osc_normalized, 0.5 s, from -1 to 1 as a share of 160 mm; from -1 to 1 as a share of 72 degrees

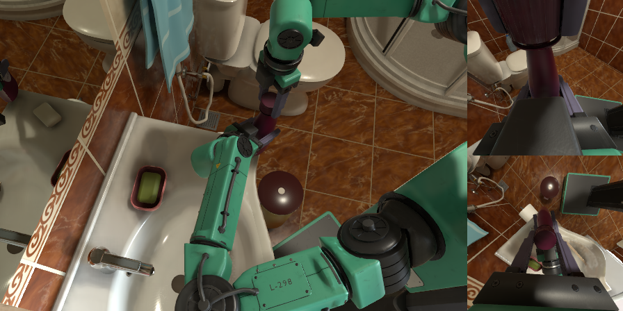R 420 121 232, 0 0 -100, -100 3 0, 41. L 424 104 115, 22 -83 -50, -97 -26 0, 47. Camera 125 449 876, 33 -27 -91, -54 -84 6

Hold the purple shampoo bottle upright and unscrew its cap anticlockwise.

[0.000, 0.000, -0.001, -0.002, 0.001, 0.165, 0.98, -0.002, 0.000, -0.003, -0.002, 0.001, -0.003, 0.09]
